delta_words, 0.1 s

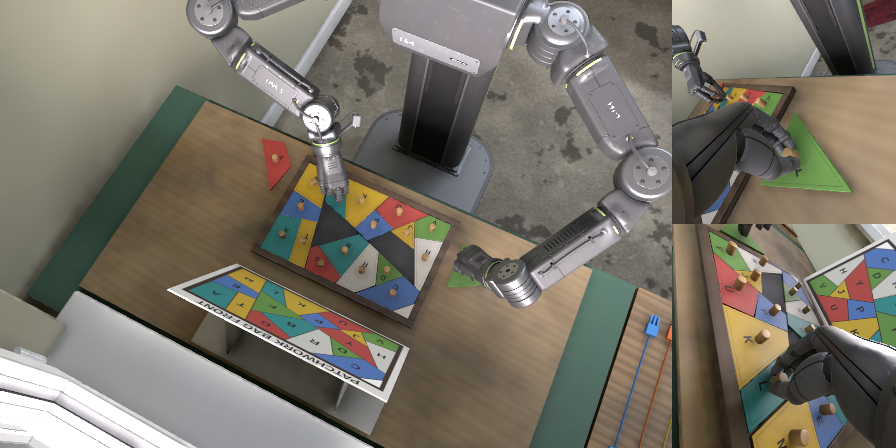R -12 1241 597, -2 100 -3, 26 -2 -96, 6, tips 13 29 105, 20 46 105, 5 50 106, -8 31 53, -18 33 48. L 275 1246 408, -1 100 0, 55 0 -83, 7, tips 13 -29 105, 20 -49 105, 5 -48 106, -8 -31 53, -17 -33 47. Base. Camera 1280, -1 92 38, 100 1 0

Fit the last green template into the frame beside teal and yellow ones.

R down 1 close 6t499502500i500499500m500498499r500500500l500500500 L left 1 up 10 tipaway 0 close 7t501492497i499503499m500504498r500499500l500500500 B500500500
